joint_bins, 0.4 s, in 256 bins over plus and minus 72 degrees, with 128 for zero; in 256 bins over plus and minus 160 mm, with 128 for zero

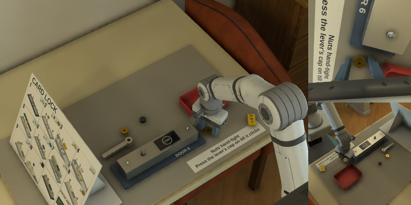R joints -2 25 110 0 46 -115, 550 16 813, -1 0 -100, 89 45 -1, 40. Torso joints 353. Camera -289 591 2261, 56 -25 -79, -45 -89 -3

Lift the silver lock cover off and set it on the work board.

128 123 125 128 136 128 92 128
